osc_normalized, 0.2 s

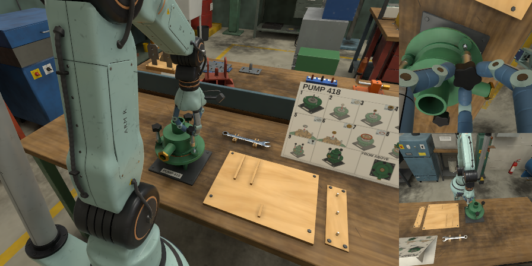R 343 34 196, 1 0 -100, -99 16 0, 28, tips 0 -22 146, 20 11 146, -19 10 146. Base. Camera -199 -261 653, 71 35 -61, 43 -90 -2

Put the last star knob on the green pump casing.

[0.008, -0.001, -0.029, 0.000, 0.000, 0.000, 0.81, 0.000, 0.000, 0.000, 0.000, 0.000, 0.000, 0.000, 0.000, 0.000, 0.000, 0.000, 0.000]
